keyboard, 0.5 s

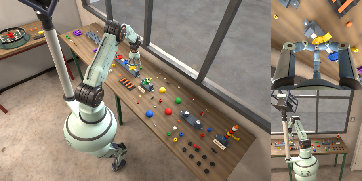R -7 923 1072, 0 100 1, -84 -1 55, 11, tips 0 -14 131, 12 6 132, -11 6 133. Base. Camera 1021, 0 76 64, 100 0 0

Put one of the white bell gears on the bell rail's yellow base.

> d1 f3 w1 x11 thumb 0 -1 0 index 0 1 1
